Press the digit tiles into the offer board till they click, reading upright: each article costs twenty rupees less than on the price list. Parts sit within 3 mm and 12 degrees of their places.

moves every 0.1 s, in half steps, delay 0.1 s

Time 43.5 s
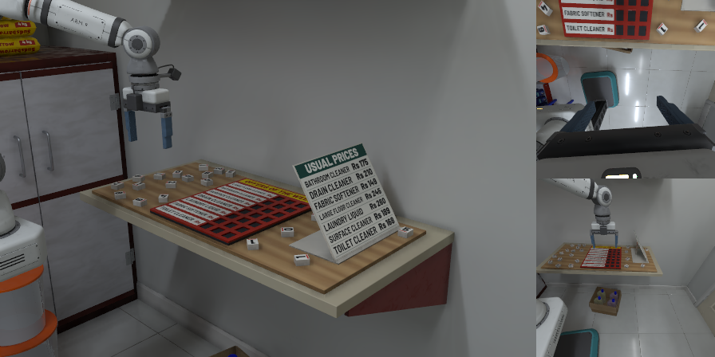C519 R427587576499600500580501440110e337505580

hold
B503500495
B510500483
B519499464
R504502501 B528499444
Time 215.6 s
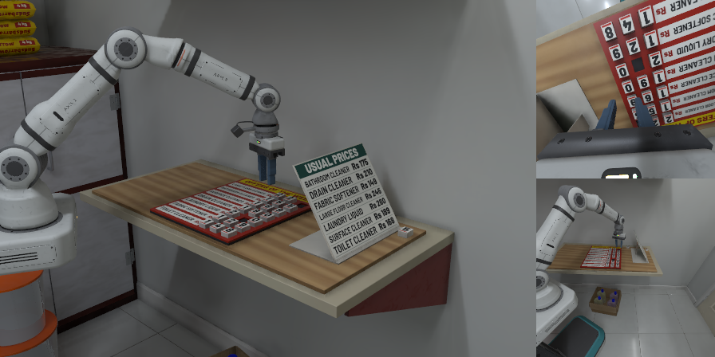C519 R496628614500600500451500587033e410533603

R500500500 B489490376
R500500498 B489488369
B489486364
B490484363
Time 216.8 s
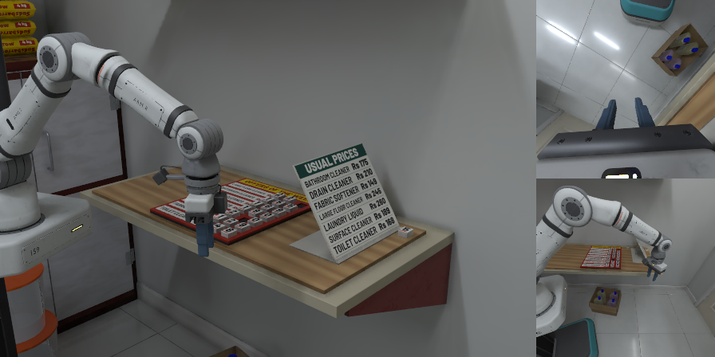C519 R460628506500600500518500598033e388533553

R501500502 B493462431
R501500502 B494461442
B494459455
R501500502 B495458467
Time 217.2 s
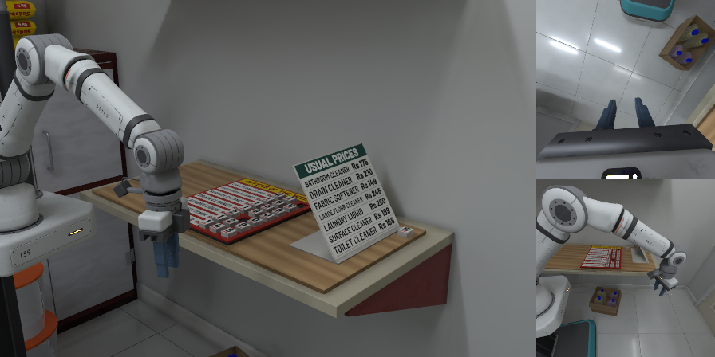C519 R447628489500600500532500595033e382533545

B496457479
B500456484
R502500500500498500500 B507455482
B515455476
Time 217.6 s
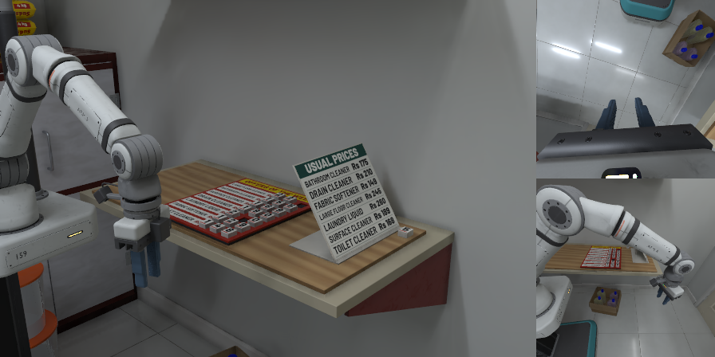C519 R440627480500600500538500592033e380533539

B522454469
R500502500 B529454458
B535453446
R499502496 B540452434
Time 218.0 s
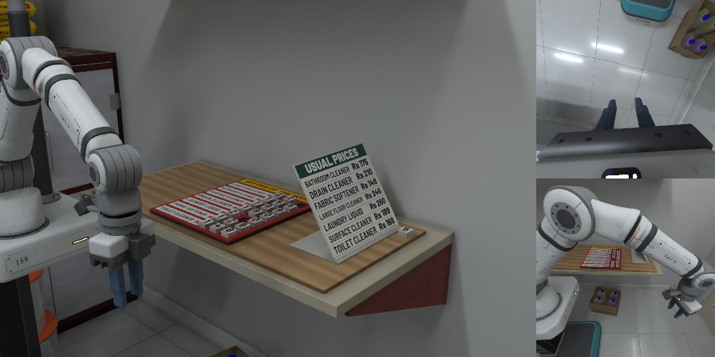C519 R435627459500600500548500588033e382533524

R499502498 B543450426
R498498500 B546448423
B548445422
R499502498500502500500 B547443422
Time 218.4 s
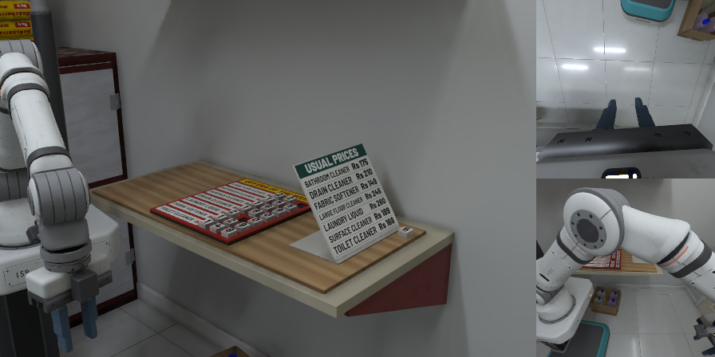C519 R421628426500600500564500577033e382533500

B546441428
B544438439
B541436453
B534434463
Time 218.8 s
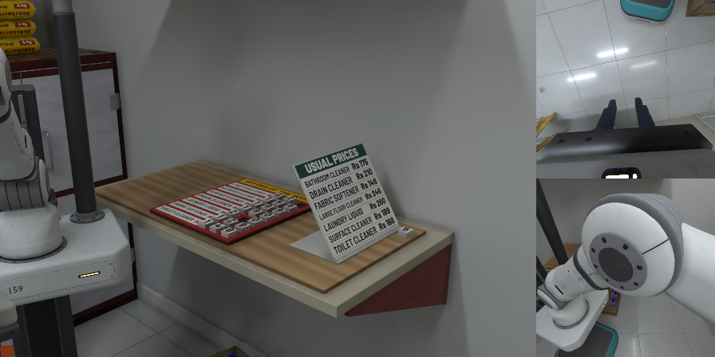C519 R399628397500600500579500561033e377533478

R501498502 B526433475
B518431492
hold
R501498502500498502500
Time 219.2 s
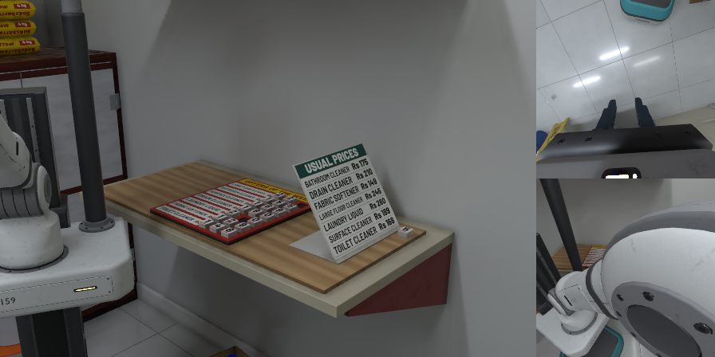C519 R388628385500600500584500554033e374533470

hold
hold
hold
hold
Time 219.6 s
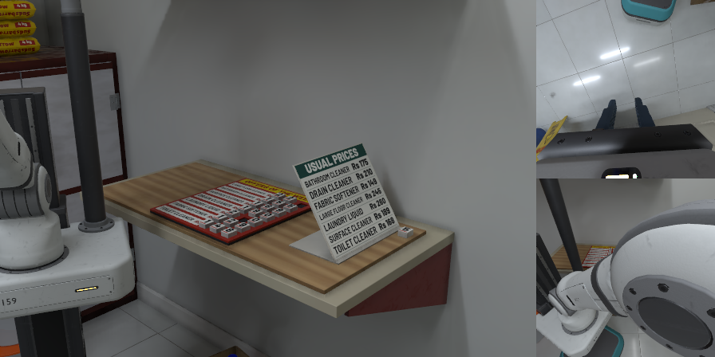C519 R392628386499600500583500556033e376533471

hold
hold
hold
hold
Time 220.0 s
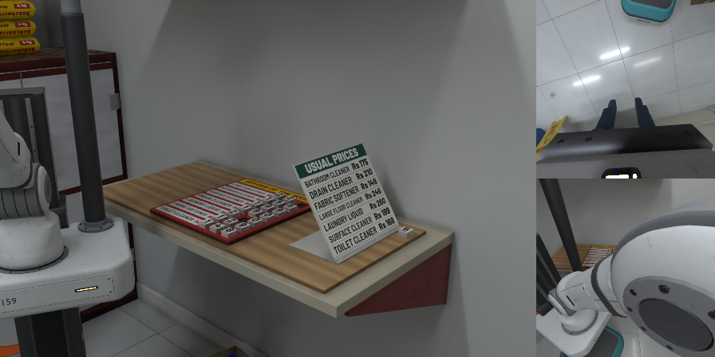C519 R392628386499600500583500556033e376533471

B500500500
B501500504
B503500511
B509500527
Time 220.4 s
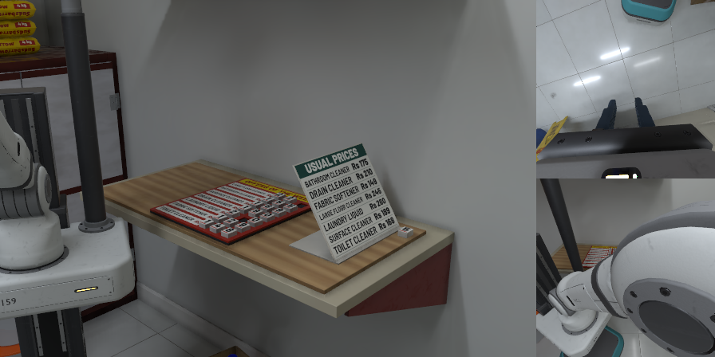C519 R391628386500600500583500556033e376533471

R507502498 B512500541
B515500555
R501498502 B517502568
B519503580
